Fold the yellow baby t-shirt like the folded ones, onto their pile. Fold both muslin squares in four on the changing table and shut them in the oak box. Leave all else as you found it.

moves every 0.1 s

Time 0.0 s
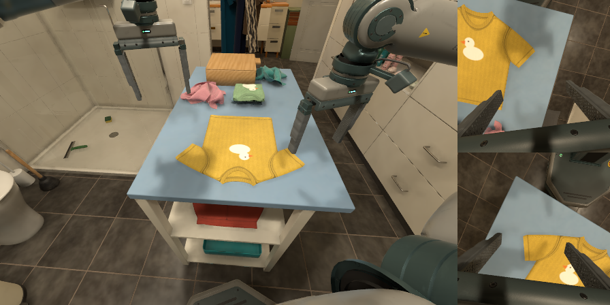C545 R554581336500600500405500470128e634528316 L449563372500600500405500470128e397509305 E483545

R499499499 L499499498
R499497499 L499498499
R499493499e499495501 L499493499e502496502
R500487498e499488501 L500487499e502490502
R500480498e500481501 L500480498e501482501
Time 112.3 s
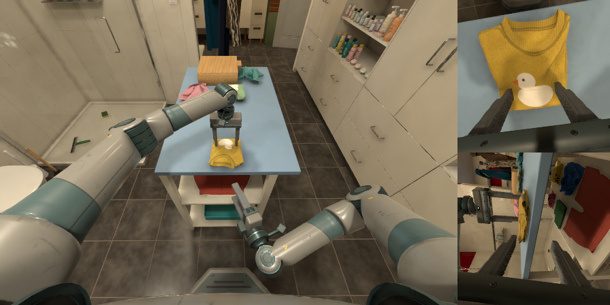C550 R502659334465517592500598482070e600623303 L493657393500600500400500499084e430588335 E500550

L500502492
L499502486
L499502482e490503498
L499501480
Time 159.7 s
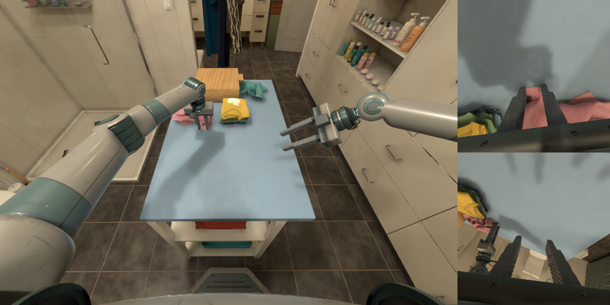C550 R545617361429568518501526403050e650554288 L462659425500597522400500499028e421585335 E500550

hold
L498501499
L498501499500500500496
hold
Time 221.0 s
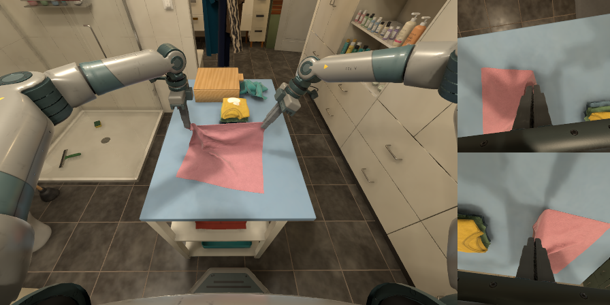C550 R532627392454589499501500400002e609536327 L452626391500600500499500600002e391555331 E500550

R500519521 L500520521
R501514514 L500514514
L500507507
hold
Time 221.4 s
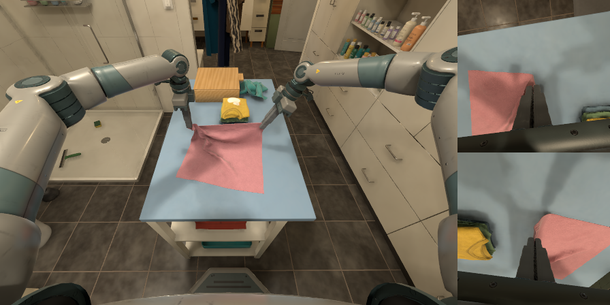C550 R532633398454589499501500400002e605542329 L453632397500600500499500600002e396558333 E500550

hold
R500498499
hold
hold
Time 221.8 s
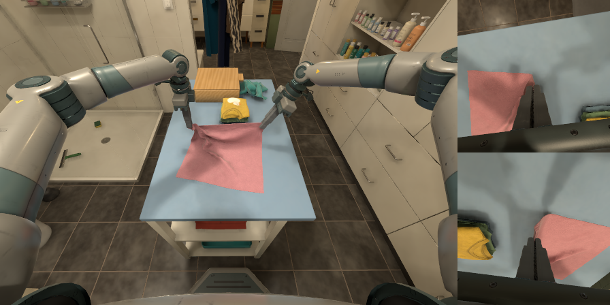C550 R532633398454589500501500400002e605542330 L453632398500600501499499600002e396558333 E500550

hold
hold
R499492490501502500500 L499495496501501500500
R499486481502503499500 L499492494502502500500
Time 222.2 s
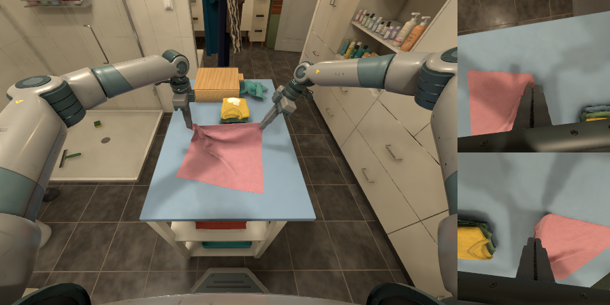C550 R532633398454589500501500400002e606541330 L453632397500600501500499600002e396558333 E500550

R498481473503504500500 L500489492502503500500
R498480471503503500500 L500489491502504500500
R498480471502503500500 L500489491503504500500
R498480472502503500500 L500490492503504500500
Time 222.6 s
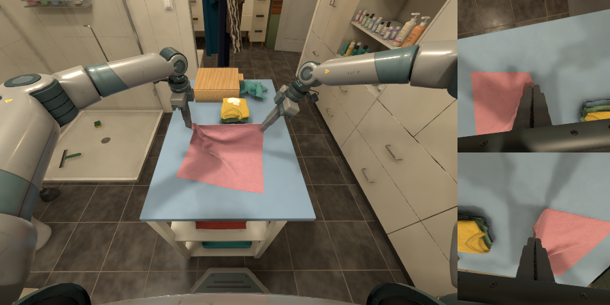C550 R531627389455589505497504400002e612533325 L453628395500600504504496600002e392557332 E500550

R498481473502503500500 L500490492503503500500
R498481472502503500500 L500489492503503500500
R498483472502503500500e513485487 L500490490503503500500
R498485471503504500500e514487486 L500492488503504500500
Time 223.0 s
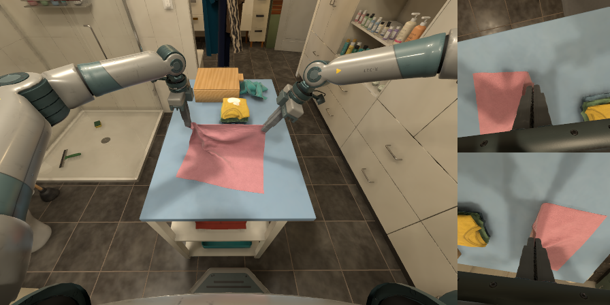C550 R531621380455589510493507401002e617525319 L453625393501600508507492599002e389555330 E500550

R498491471505504499500 L499495484505503500500
R499496470507503499500e508485488 L499499481507503499500
R498500469509503498500e510489488 L498502477508503499500
R497503469509502499500e511497490 L498504475508503499500
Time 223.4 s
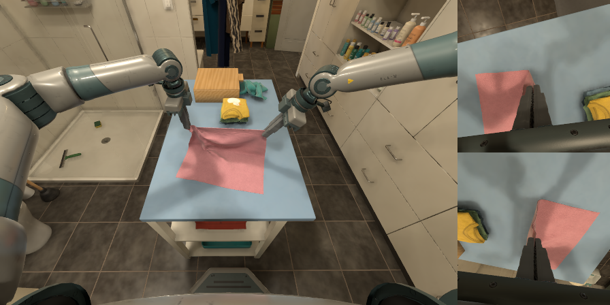C550 R530619371457588518489515402002e621519314 L453625387502599515511485598002e383555327 E500550

R497504474e513510493 L498504479507502499500
R498503482504501500500e513518496 L499502486
R499502488e514525497 L499502491503501500500
R500501492503501499500e514528497 L499501493502501500500
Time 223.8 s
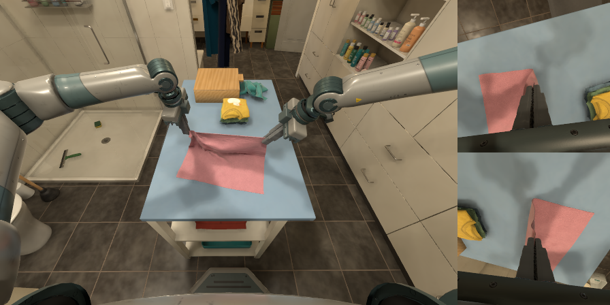C550 R530621364457587524487521403002e626523312 L453626382503598521513479597002e378556324 E500550

R493502490502499500500e515544499 L499502493503501500500
R488502487502498500500e518563499 L499500493
R490502488502499501500e520578495 L500500492502501500500
R503500493503502500500e520583488 L500500493502501500500e499501499
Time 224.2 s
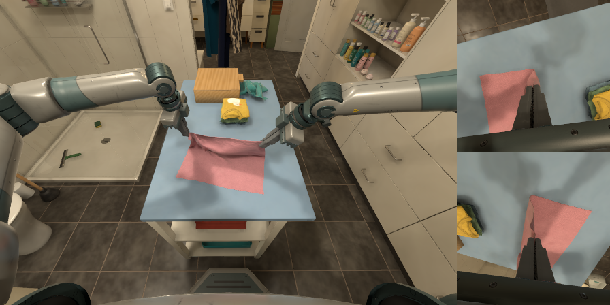C550 R527622361458587525489522403002e631541312 L453626380504597523514476596002e376557322 E500550

R510501494504503500500e517580483 L500502491503501500500
R510502491505503499500e512576482 L500502488505501499500
R503504485506503499500e504578483 L499504485506502499500
R500507482508503499500e497579482 L498507483507502499500
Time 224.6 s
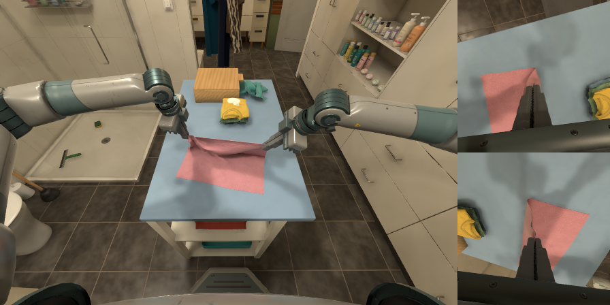C550 R529622358459586531486527405002e636567306 L453627376505596528515471595002e373557320 E500550

R498511479509503499500e493578479 L497510482508502499500
R499516478510502499500e491572476 L497514480509501499500
R499519477510502498500e490564475 L498516479510501498500
R499521476510502498500e491556474 L498518479510501498500
